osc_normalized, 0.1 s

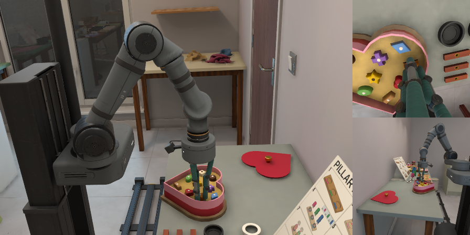R 394 -66 68, 0 0 -100, 51 -86 0, 17. Base. Camera 404 -950 696, -7 92 -38, 100 5 -6

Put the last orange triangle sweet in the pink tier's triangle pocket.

[0.001, 0.001, -0.023, 0.000, 0.000, 0.000, 0.80, 0.000, 0.000, 0.000]
